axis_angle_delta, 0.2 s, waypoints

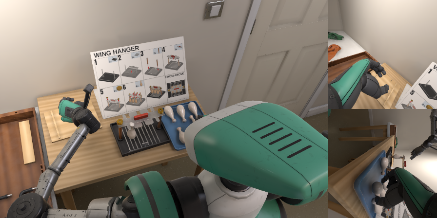R 482 -208 38, 76 10 -65, -12 99 1, 28, tips 15 17 125, 15 76 125, 6 44 74, -10 40 66, -22 39 60. L 597 282 215, 66 -38 -64, -50 -87 1, 29, tips 15 -24 124, 24 -69 125, 6 -69 125, -10 -40 66, -22 -40 60. Base. Camera -262 342 1166, 59 -29 -76, -36 -93 8

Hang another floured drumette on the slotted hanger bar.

right position: -0.1 0.0 -1.1; rotation: -0.62 -0.60 -0.52 0.1; gripper: 2.8; thumb: 0.0 -0.1 0.0; index: 0.0 0.0 0.0; middle: 0.0 0.0 0.0; ring: 0.0 0.0 0.0; little: 0.0 0.0 0.0
left position: 0.0 0.0 0.0; gripper: 2.9; thumb: 0.0 0.0 0.0; index: 0.0 0.0 0.0; middle: 0.0 0.0 0.0; ring: 0.0 0.0 -0.1; little: 0.0 0.0 0.0
base: 0.0 0.0 0.0
